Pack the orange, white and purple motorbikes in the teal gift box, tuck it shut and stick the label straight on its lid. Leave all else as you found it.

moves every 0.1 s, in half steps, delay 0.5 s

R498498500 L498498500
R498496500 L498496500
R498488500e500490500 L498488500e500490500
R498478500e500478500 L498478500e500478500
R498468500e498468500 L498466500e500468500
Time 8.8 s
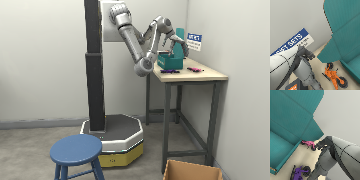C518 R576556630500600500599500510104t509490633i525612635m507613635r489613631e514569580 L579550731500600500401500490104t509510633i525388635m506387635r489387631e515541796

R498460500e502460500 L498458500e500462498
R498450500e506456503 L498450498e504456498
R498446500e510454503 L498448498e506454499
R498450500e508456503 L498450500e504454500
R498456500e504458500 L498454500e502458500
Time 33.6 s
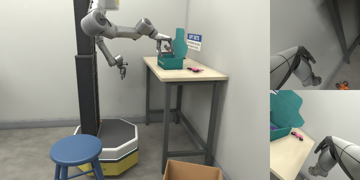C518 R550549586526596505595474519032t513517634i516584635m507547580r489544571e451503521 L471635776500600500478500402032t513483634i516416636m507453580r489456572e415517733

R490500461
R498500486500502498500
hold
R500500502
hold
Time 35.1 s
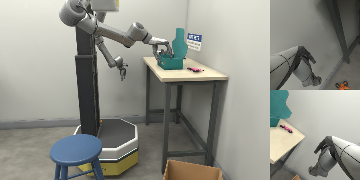C518 R544553556534594505593466513032t513517634i516584635m507547580r489544571e427492514 L471640776500600500478500402032t513483634i516416636m507453580r489456572e415521734

R500544500e500544502 L500546500e504542498
R500540502e500540500 L500540502e500540500
R498538502e500540498 L500538500e498540500
R498538500e500540498 L500538500e498540500
R500538500e500540500 L500540500e500540500
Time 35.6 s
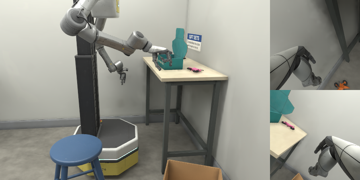C518 R544565556534594505593466513032t513517634i516584635m507547580r489544571e427504515 L471652775500600500478500402032t513483634i516416636m507453580r489456572e417533733

R500540500e500542502 L500542502e502540500
R500538500e500540500 L500540500e500540500
R500540502e502540500 L500540500e500540500
R500540502e502540500 L500538500e500540500
R500538500e500540500 L500538500e498540500
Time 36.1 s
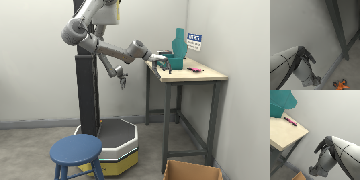C518 R544575556534594505593466513032t513517634i516584635m507547580r489544571e427513515 L471662776500600500478500402032t513483634i516416636m507453580r489456572e416542733

R500536500e500538498 L500538500e498540500
R500536500e500538498 L500538500e498540500
R500540500e500542500 L500542502e502540500
R500542502e500542500 L500542502e502542500
R500540502e500540500 L500540500e498540500
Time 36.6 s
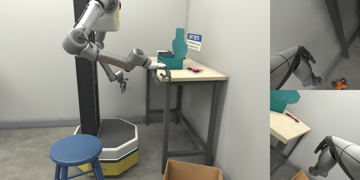C518 R544588556534594505593466513032t513517634i516584635m507547580r489544571e427526515 L471675776500600500478500402032t513483634i516416636m507453580r489456572e417555733

R500538500e500540498 L500538500e498540500
R498540500e500542500 L500542500e500542500
R500540500e500542500 L500542500e500542500
R500542500e500544502 L500542500e502542500
R500540500e500542500 L500540500e500540500
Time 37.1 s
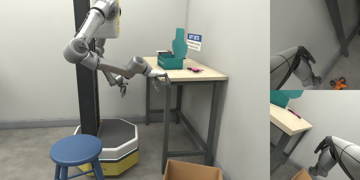C518 R544599556534594505593466513032t513517634i516584635m507547580r489544571e427538515 L471686776500600500478500402032t513483634i516416636m507453580r489456572e417566733

R500538502e500540498 L500538500e498540500
R500540502e502540498 L500540500e500540500
R500540500e500540500 L500540500e500540500
R500540500e500540500 L500540500e500540500
R500540502e500540500 L498542502e502540500
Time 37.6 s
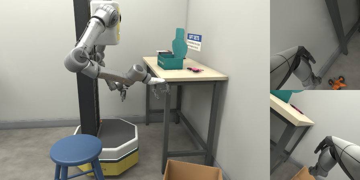C518 R544610556534594505593466513032t513517634i516584635m507547580r489544571e427549515 L471697776500600500478500402032t513483634i516416636m507453580r489456572e417578733

R500536500e500538500 L500538502e500540500
R500536500e500538500 L500536500e498538500
R498538500e500538500 L500538500e500538500
R500538500e500538500 L500538500e500538500
R500538500e500540500 L500540500e500540500
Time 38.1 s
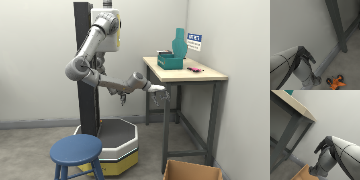C518 R544621556534594505593466513032t513517634i516584635m507547580r489544571e427560515 L471709776500600500478500402032t513483634i516416636m507453580r489456572e417589733

R500538502e500540498 L500540500e498540500
R500538502e500540498 L500540500e498540502
R500540500e500542500 L500540500e500540500
R500538500e500540500 L500540500e500540500
R500538500e500538498 L500538500e498540500
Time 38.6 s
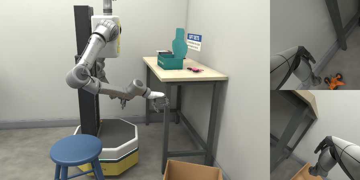C518 R544631556534594505593466513032t513517634i516584635m507547580r489544571e427569515 L471718776500600500478500402032t513483634i516416636m507453580r489456572e417597733

R500534500e500536496 L500534500e494538501
R500528500e501532494 L500528500e490534503
R498520500e500524496 L500520502e494526501
R500514502e500514498 L498514502e498516500
R500508502e502508500 L500510500e502508500
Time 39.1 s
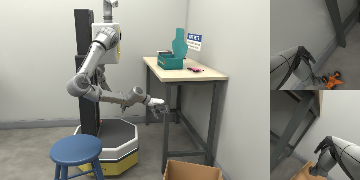C518 R544642556534594505593466513032t513517634i516584635m507547580r489544571e427580515 L471729776500600500478500402032t513483634i516416636m507453580r489456572e416608733

Re500504502
R500500500
L500500500
hold
hold
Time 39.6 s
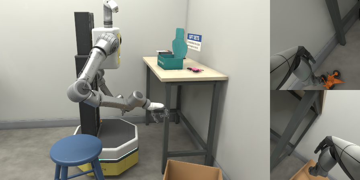C518 R544648556534594505593466513032t513517634i516584635m507547580r489544571e428587514 L471735776500600500478500402032t513483634i516416636m507453580r489456572e415616733

R500502500 L498504500
R500512500e500514500 L500514500e500514500
R500526500e500528500 L500526500e498528500
R500540502e500540502 L500540500e500540500
R500550502e499548506 L500550500e508546499
R500550500e499548506 L500550500e508546499
R500542500e500542502 L500542500e502542500
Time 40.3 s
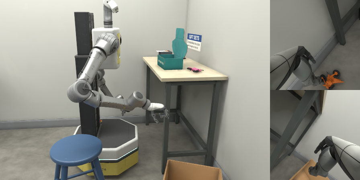C518 R544649556534594505593466513032t513517634i516584635m507547580r489544571e427589514 L471737776500600500478500402032t513483634i516416636m507453580r489456572e415618733

R498540500e500540500 L500542500e502542500
R498540500e500540500 L500540502e500542500
R500540500e500540500 L500540500e500540500
R500538500e502540500 L500540500e500540500
R500538500e500542500 L500540500e500540500
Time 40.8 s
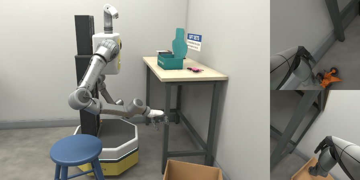C518 R544660556534594505593466513032t513517634i516584635m507547580r489544571e427598515 L471748776500600500478500402032t513483634i516416636m507453580r489456572e416627733

R500536500e500540498 L500538500e498540500
R500528500e503534492 L500528500e490536501
R500514500e503518492 L500514500e490522501
Re502506496 Le496506502
R500500502
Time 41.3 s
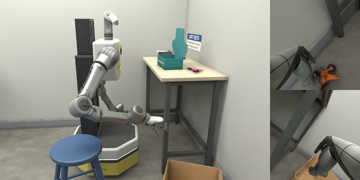C518 R544673556534594505593466513032t513517634i516584635m507547580r489544571e427612515 L471760776500600500478500402032t513483634i516416636m507453580r489456572e416641733

hold
hold
L511524491
L520546484
L518550486
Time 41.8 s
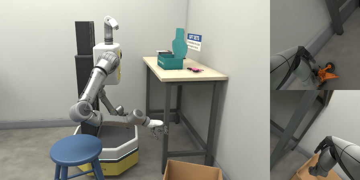C518 R544677556534594505593466513032t513517634i516584635m507547580r489544571e427616514 L471764776500600500478500402032t513483634i516416636m507453580r489456572e415645734

L509544491
L504542496
L502538498
L500522498
hold
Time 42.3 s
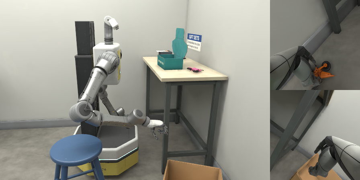C518 R544677556534594505593466513032t513517634i516584635m507547580r489544571e427616514 L473770773500600500478500403032t513483634i516416636m507453580r489456572e420648732

hold
hold
hold
hold
L500502502
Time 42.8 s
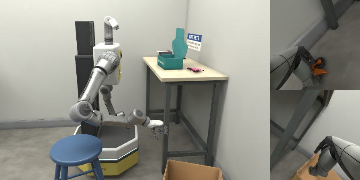C518 R544677556534594505593466513032t513517634i516584635m507547580r489544571e427616514 L474779773500600500478500402032t513483634i516416636m507453580r489456572e433652731

hold
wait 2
L500502500t501497500i500504500
Lt501493500i500507500
L500502500t502490500i500510500
L500504500t502490500i500506500
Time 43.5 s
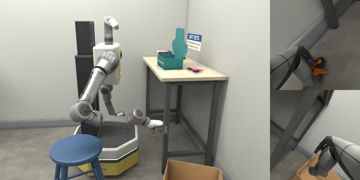C518 R544677556534594505593466513032t513517634i516584635m507547580r489544571e427616514 L474779773500600500478500402032t513483634i516416636m507453580r489456572e433653732

Lt500501500i500502500
L500504498t500495498i501508498m500500499r500500498
Lt501488497i502514497m500500496r500500497
L500498498t501483496i502518495r500500497
L500474498t501485497m500500496r500500497
L500448500t501483497i502517496m500500497r500500497
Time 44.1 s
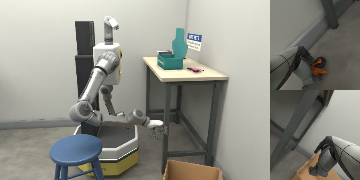C518 R544677556534594505593466513032t513517634i516584635m507547580r489544571e427616514 L474780773500600500478500402022t514476635i516422636m507453580r489456572e434653732

L500434502t501483496m500500497r500500497
L500432500t501483496m500500497r500500497e431472502
L498436500t501483496m500500497r500499497
L500446500t501483496m500500497r500499497
L500468500t501483496m500500497r500499497
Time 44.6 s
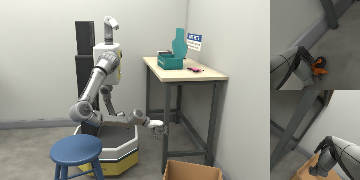C518 R544677556534594505593466513032t513517634i516584635m507547580r489544571e427616514 L474777773500600500478500403021t514476634i516425635m507453576r489456568e431652731

L500488500t501483496m500499497
Lt501483496r500499498
L500500502t501483496
Lt501483496m500499499r499498499
Lt501483496
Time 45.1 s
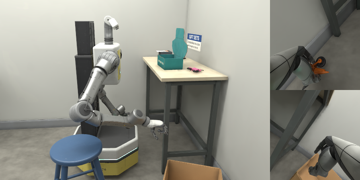C518 R544677556534594505593466513032t513517634i516584635m507547580r489544571e427616514 L474760773500600500478500402021t514476634i517425635m507453571r489455563e413645731

Lt501483496
L502500502t501483496
Lt501483496
L500500500t501483496
Lt501483496
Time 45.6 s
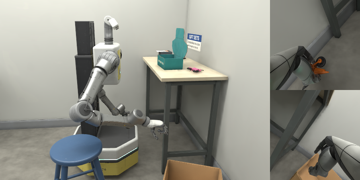C518 R544677556534594505593466513032t513517634i516584635m507547580r489544571e427616514 L474759773500600500478500402022t514476634i517425635m507451568r488453560e412645731

Lt501483496
R500498500 Lt501483496
R500494500 L500494500t501483496
R500486500e500488500 L500486500t501483496e500486502
R500478500e500478500 L500480502t501483496e502478502
R500474500e500474502 L500476500t501483496e504472500
R500470502e500470502 L500470500t501483496e502468500
R500462502e500462500 L500462500t501483496e500462500
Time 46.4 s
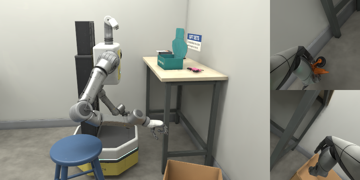C518 R544677556534594505593466513032t513517634i516584635m507547580r489544571e427616514 L474759773500600500478500402022t514476634i517425635m507451568r488453560e413645731

R500456500e500458498 L500458500t501483496e498458500
R500450500e500454496 L500452500t501483496e494456499
R500448500e501452494 L500448500t501483496e492454501
R500452500e500456496 L500452500t501483496e496456502
R500460500e500460500 L500460500t501483496e500460500
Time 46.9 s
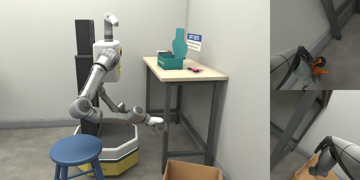C518 R544671556534594505593466513032t513517634i516584635m507547580r489544571e427610514 L474753773500600500478500402022t514476634i517425635m507451568r488453560e412639732

R500462500e500462502 L500462500t501483496e502462498
R500460500e500460502 L500462500t501483496e502460500
R500458500e500460500 L500460500t501483496e500458500
R500458500e500458500 L500458500t501483496e498460500
R500460500e500460500 L500460500t501483496e500460500
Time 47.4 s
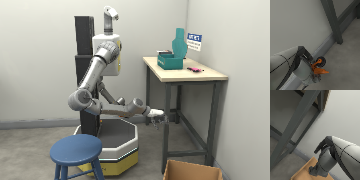C518 R544656556534594505593466513032t513517634i516584635m507547580r489544571e428596513 L474739773500600500478500402022t514476634i517425635m507451568r488453560e411625732

R500458502e500460500 L500460500t501483496e500460500
R500460502e500460500 L500460500t501483496e500460500
R500460500e500460502 L500460500t501483496e500460500
R500458500e500460500 L500458500t501483496e500460500
R498458500e500460500 L500460500t501483496e500460500
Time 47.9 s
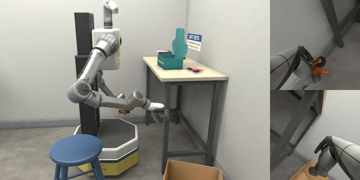C518 R544645556534594505593466513032t513517634i516584635m507547580r489544571e428584513 L474728773500600500478500402022t514476634i517425635m507451568r488453560e411613732

R498460500e500460500 L500460500t501483496e500460500
R500460500e500462500 L502460500t501483496e502460500
R500460502e502462500 L500460502t500483496e502460500
R500460502e502462500 L500462500t500483496e502460500
R500460500e500462500 L500462500t500483496e500460500
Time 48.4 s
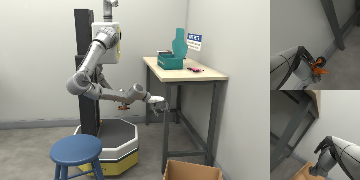C518 R544634556534594505593466513032t513517634i516584635m507547580r489544571e428573513 L474717773500600500478500402022t514476634i517425635m507451568r488453560e411602732

R500460500e500462500 L500462500t500483496e500462500
R500460500e500462500 L500460500t500483496e500462500
R500460500e500462500 L500460500t500483496e500460498
R500462500e500462502 L500462502t500483496e502460498
R500458502e500460500 L500460500t500483496e500458500
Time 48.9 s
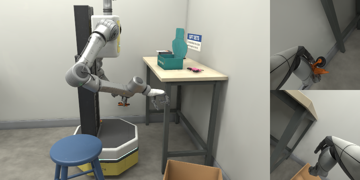C518 R544623556534594505593466513032t513517634i516584635m507547580r489544571e428562513 L474706773500600500478500402022t514476634i517425635m507451568r488453560e411591732

R500458502e500460500 L500460500t500483496e500460500
R500458500e500460500 L498458500t500483496e498460500
R500462500e500462500 L500462500t500483496e500460500
R500460500e500460500 L500460502t500483496e500460500
R500458502e500460500 L500460500t500483496e500460500
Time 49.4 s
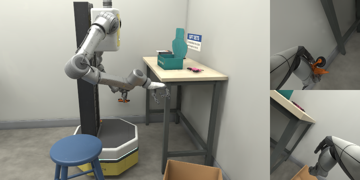C518 R544613556534594505593466513032t513517634i516584635m507547580r489544571e428552513 L474695773500600500478500402022t514476634i517425635m507451568r488453560e411581732

R500458502e500460500 L498460500t500483496e500460500
R500458500e500460500 L500458500t500483496e500460500
R500460500e500460500 L500460500t500483496e500460500
R500462500e500460500 L500462500t500483496e502460500
R500460500e500460500 L502460502t500483496e502460500
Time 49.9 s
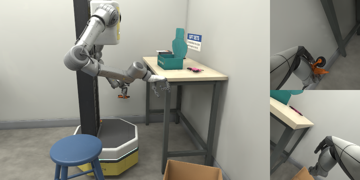C518 R544602556534594505593466513032t513517634i516584635m507547580r489544571e428541513 L474684773500600500478500402022t514476634i517425635m507451568r488453560e411570732

R500458502e500460500 L500460502t500483496e500460500
R500458502e500460500 L500460500t500483496e500460500
R500460500e500460500 L500460500t500483496e500460500
R498464500e500462502 L500464500t500483496e502460500
R498468500e497466506 L500470500t500483496e506464499
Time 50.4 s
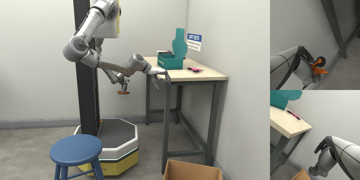C518 R544592556534594505593466513032t513517634i516584635m507547580r489544571e428532513 L474674773500600500478500402022t514476634i517425635m507451568r488453560e411561732

R500474502e499474506 L500476500t500483496e506470499
R500480502e500482504 L500482500t500483496e502478500
R500488502e500488500 L500488500t500483496e500488500
Re502494498 Lt500483496
Lt500483496
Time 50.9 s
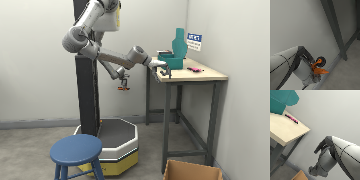C518 R544580556534594505593466513032t513517634i516584635m507547580r489544571e427519513 L474663773500600500478500402022t514476634i517425635m507451568r488453560e412548732

Lt500483496
Lt500483496
Lt500483496
R500496500 L498498502t500483496
R500488500e500492500 L498490502t500483496e498490500
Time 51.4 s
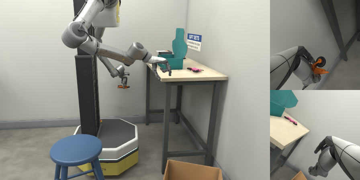C518 R544577556534594505593466513032t513517634i516584635m507547580r489544571e428516514 L475659773500600500478500402022t514476634i517425635m507451568r488453560e413545732

R500476500e500478502 L500476500t500483496e500476500
R500462502e500464500 L500462500t500483496e500462500
R500450502e502454496 L500450500t500483496e494456499
R500448500e501452494 L500448500t500483496e492454501
R500454500e500456498 L500456502t500483496e498458500
R500458500e500460500 L500460502t500483496e500460500
R500458500e500460500 L500458500t500483496e498460500
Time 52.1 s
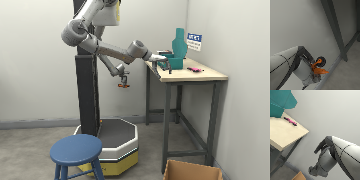C518 R544572556534594505593466513032t513517634i516584635m507547580r489544571e428512513 L474654773500600500478500402022t514476634i517425635m507451568r488453560e412540732

R500460500e500460500 L500460500t500483496e500460500
R500460502e500460502 L500462500t500483496e502460500
R500464502e500464504 L500464500t500483496e504462500
R500474500e499470508 L500474500t500483496e510466499
Re499486506 Lt500483496
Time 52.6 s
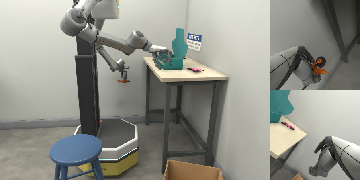C518 R544560556534594505593466513032t513517634i516584635m507547580r489544571e428502513 L474643773500600500478500402022t514476634i517425635m507451568r488453560e411531732

Lt500483496
Lt500483496
R498496502 Lt500483496
Lt500483496
R505498509502500502500 L502490500500502500500t500483496
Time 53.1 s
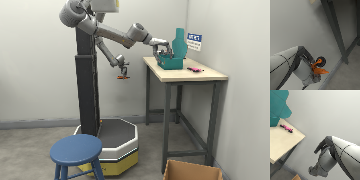C518 R544552556534594505593466513032t513517634i516584635m507547580r489544571e428491514 L474634773500600500478500402022t514476634i517425635m507451568r488453560e413520732

R524494533511502505500 L509462495500506500500t500483496
R546490558523502509500 L518432488500510500500t500483496
R558488573531502510500 L524412483500514500500t500483496e452464519
R561488578533502512500 L526402483500514500500t500483496e453460527
R561488582533502512500 L524400483500514500500t500483496e456460529
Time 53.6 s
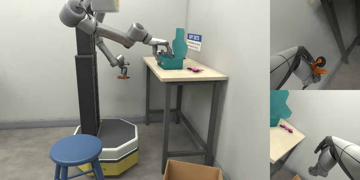C518 R544552556534594505593466513032t513517634i516584635m507547580r489544571e427491514 L474634773500600500478500403022t514476634i517425635m507451568r488453560e413520732

R561488582533502512500 L524402481500516500500t500483496e464462530
R561488580533502512500 L527402479500516500500t500483496e470464531
R561490580531502512500 L531404479498516500500t500483496e478468532
R561490580531504512500 L537406474498516500500t500483496e488474533
R561488582533504512500 L542410469500516500500t500483496e498480532
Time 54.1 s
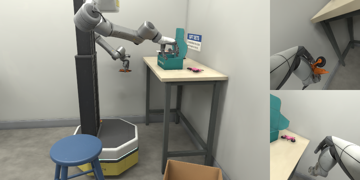C518 R557550574526593528596472504032t513517634i516584635m507547580r489544571e444496513 L480613769500600500468500405022t514476634i517425635m507451568r488453560e402512735

R561490582533502510500 L548416465500518500500t500483496e510490531
R561490580533502510500 L555422460500518500500t500483496e521502529
R559492579533504512500 L560428455500518500500t500483496e533512526
R557492577531504512500 L564436451500518500500t500483496e546522523
R550492568527502509500 L568444448498518500500t500483496e556530519
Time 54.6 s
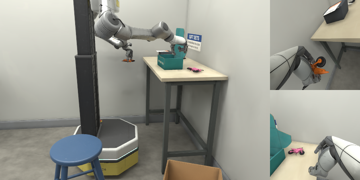C518 R574547598517582554599484494032t513517634i516584635m507547580r489544571e467505520 L488587762500600500454500411022t514476634i517425635m507451568r488453560e395504744

R538494553521502507500 L569448446498518500500t500483496e565536514
R519496528 L569450444500518500500t500483496e571538510
R503496506504502500500 L569452442500518500500t500483496e580540505
L570458438498518500500t500483496e587540500
L570464434498518500500t500483496e591542492
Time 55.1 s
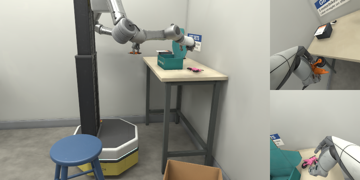C518 R591544621510563577599497489032t513517634i516584635m507547580r489544571e486512534 L505568750500600501440500420022t514476634i517425635m507451568r488453560e403505751

L569472429500518500500t500483496e593540483
L567480425500516500500t500483496e592538474
L565488423500514500500t500483496e590534468
L562494421498514500500t500483496e585530462
L560500418498514500500t500483496e581526459
